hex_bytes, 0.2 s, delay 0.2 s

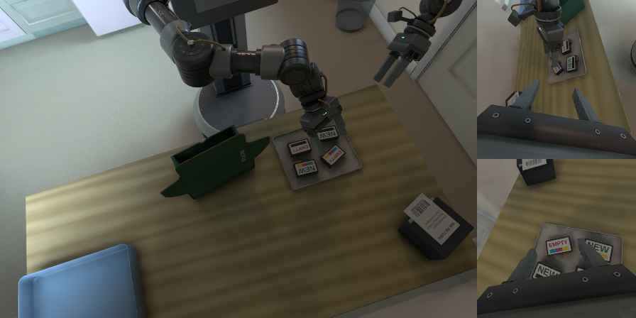R 204 782 361, 43 76 -48, -75 0 -66, 79. L 337 683 494, -51 63 -58, 2 68 73, 66. Base. Camera 872, -8 92 37, 100 9 0

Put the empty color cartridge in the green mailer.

7737F0999800800800482800800800800800800678800800800
